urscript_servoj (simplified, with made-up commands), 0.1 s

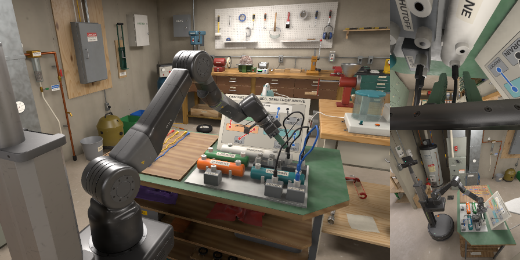R joints 19 57 63 -47 46 83, 694 -392 994, 17 -62 -77, 96 29 -3, 27. Torso joints 496. Base. Camera -433 -467 1445, 86 37 -33, 39 -92 -2
servoj([0.3346, 1.0005, 1.0955, -0.8284, 0.7992, 1.4516])
rq_move(193)
set_torso([0.496])
set_base([0.000, 0.000, 0.0000])

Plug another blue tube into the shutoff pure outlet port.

servoj([0.2923, 0.9451, 1.1279, -0.7740, 0.8661, 1.3884])
rq_move(207)
